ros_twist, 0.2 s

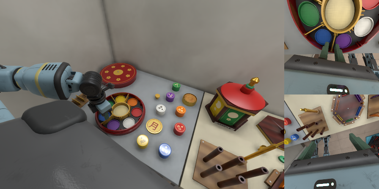R 389 -290 282, 1 1 -100, 0 -100 -1, 110. L 327 376 61, 0 1 -100, -18 -98 -1, 20. Base. Head 34 46. Camera 168 45 540, 57 39 -72, 56 -83 0

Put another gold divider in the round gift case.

right_twist: {linear: {x: 0.000, y: 0.000, z: 0.000}, angular: {x: 0.00, y: 0.00, z: 0.00}}
right_gripper: {position: 0.110}
left_twist: {linear: {x: 0.009, y: 0.109, z: 0.032}, angular: {x: 0.00, y: 0.00, z: -0.59}}
left_gripper: {position: 0.020}
cmd_vel: {linear: {x: 0.000, y: 0.000}, angular: {z: 0.00}}
head: {pan: 0.00, tilt: 0.00}
